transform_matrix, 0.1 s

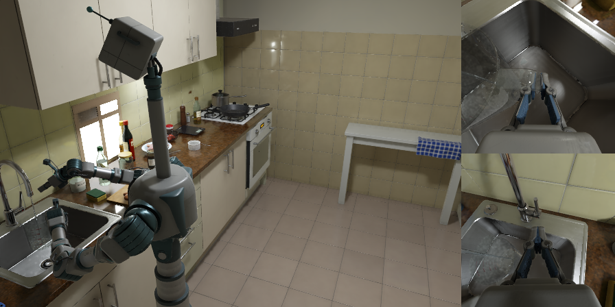R 704 -285 1052, 84 4 -54, 4 -100 -1, 0. L 593 -211 898, 39 -63 -67, -87 -49 -5, 8. Base. Camera -389 1122 1892, 12 -91 -40, -99 -12 0
right matrix: 0.543 0.041 0.838 0.704 0.010 -0.999 0.042 -0.285 0.839 -0.014 -0.543 1.052; gripper: 0.000
left matrix: 0.294 -0.873 0.390 0.593 -0.605 -0.486 -0.631 -0.211 0.740 -0.050 -0.671 0.898; gripper: 0.008
base: 0.000 0.000 0.000

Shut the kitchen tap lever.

right matrix: 0.540 0.036 0.841 0.710 0.007 -0.999 0.038 -0.285 0.842 -0.015 -0.540 1.047
left matrix: 0.290 -0.871 0.398 0.596 -0.605 -0.488 -0.629 -0.219 0.742 -0.058 -0.668 0.892; gripper: 0.000
